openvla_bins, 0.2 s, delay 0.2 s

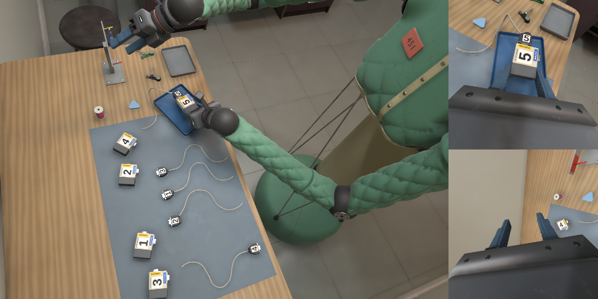R -273 -277 814, -86 37 34, 34 -7 94, 54. L -115 -144 1087, -55 -29 78, 79 -47 38, 49. Camera 972, 14 -45 -88

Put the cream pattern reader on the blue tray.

128 128 128 128 128 128 125 126 133 140 129 129 128 91
